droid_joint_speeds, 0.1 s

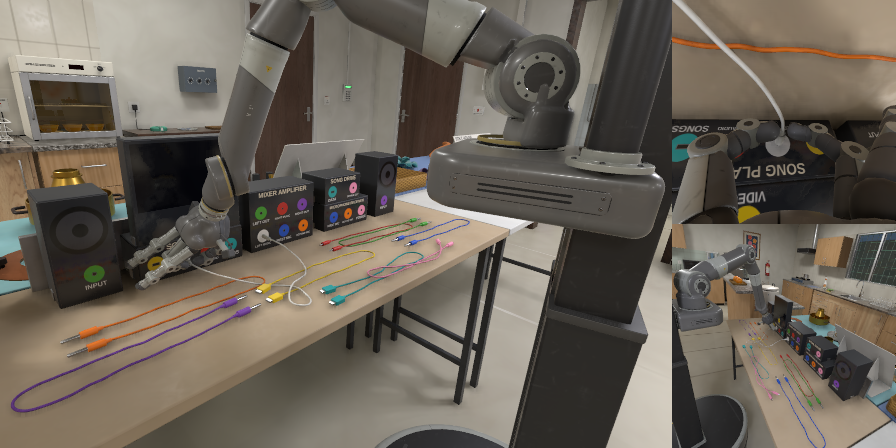R joints -19 61 0 99 49 -15 -104, 706 181 37, 51 1 -86, 15 98 11, 9, tips 0 -18 158, 30 124 157, 0 14 160, -30 125 157. Torso joints 867. Base. Camera -7 718 437, 47 -82 -32, -86 -51 4

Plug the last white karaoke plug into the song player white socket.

[0.00, 0.00, 0.00, 0.00, 0.00, 0.00, 0.00, 1.00, 0.000, 0.021, 0.001, 0.000, 0.000, 0.000, 0.000, -0.015, 0.000, 0.000, 0.000, 0.000, 0.000, 0.000, 0.000, 0.00]
